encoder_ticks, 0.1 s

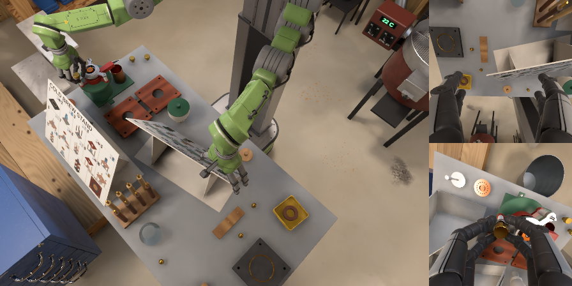R joints 20 32 22 41 141 116 -81, 603 -390 177, 0 0 -100, -93 -38 0, 14, tips 19 -15 147, 18 15 147, -18 15 147, -18 -15 147. L joints 18 -9 86 36 120 148 -168, 503 331 313, 0 0 -100, 0 -100 0, 126, tips 18 74 147, 18 -74 147, -18 -74 147, -18 74 147. Torso joints 825. Base. Camera 764 528 1188, -32 -29 -90, -71 70 3
2278,2415,2299,2509,3655,3370,1126,14,19,-15,147,18,15,147,-18,15,147,-18,-15,147,2249,1945,3021,2462,3410,3734,136,126,18,74,147,18,-74,147,-18,-74,147,-18,74,147,825,0,0,2048

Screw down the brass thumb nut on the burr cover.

2278,2405,2332,2475,3661,3357,797,13,19,-13,147,18,14,147,-18,13,147,-18,-13,147,2249,1945,3021,2462,3410,3734,137,126,18,74,147,18,-74,147,-18,-74,147,-18,74,147,825,0,0,2048
